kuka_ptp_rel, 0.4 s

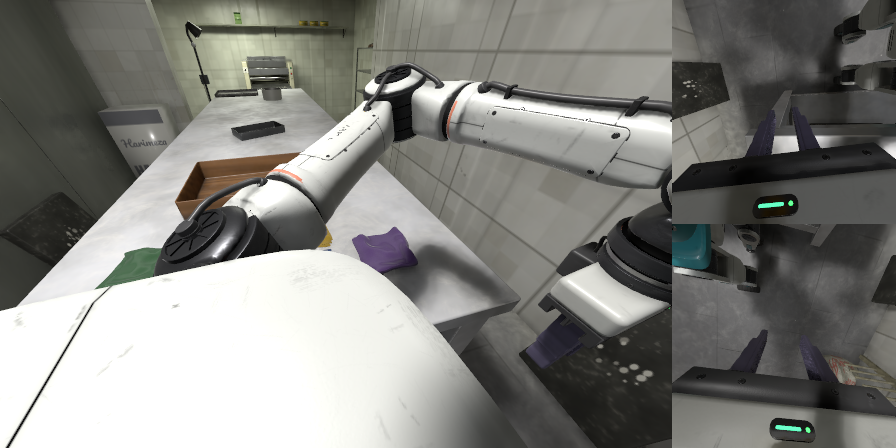R joints 113 70 -91 130 109 -100 -28, 320 -276 129, 0 0 -100, 100 0 0, 61. L joints 110 36 -94 114 101 -89 -12, 413 119 123, 13 0 -99, -99 -1 -13, 31. Torso joints 397. Base. Head 72 38. Camera 96 82 438, 24 75 -62, 95 -31 0

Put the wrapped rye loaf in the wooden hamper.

R: PTP_REL {A1 -0.17, A2 -0.20, A3 -0.13, A4 -0.38, A5 -0.16, A6 0.07, A7 -0.21}
L: PTP_REL {A1 -0.16, A2 -0.12, A3 -0.10, A4 -0.41, A5 -0.06, A6 0.04, A7 -0.31}
SET_base({forward -51.5, left 0.0, turn_left 0.05})
